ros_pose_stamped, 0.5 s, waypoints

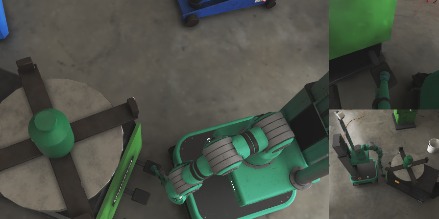R 387 -147 145, 16 -62 -77, -85 -48 21, 40. Camera 659 246 2210, -19 -31 -93, -95 30 10
pose: {position: {x: 0.3865, y: -0.1473, z: 0.1448}, orientation: {x: 0.829, y: -0.445, z: 0.230, w: 0.249}}
gripper: {position: 0.0400}

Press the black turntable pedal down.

pose: {position: {x: 0.3853, y: -0.1475, z: 0.1263}, orientation: {x: 0.830, y: -0.444, z: 0.229, w: 0.247}}
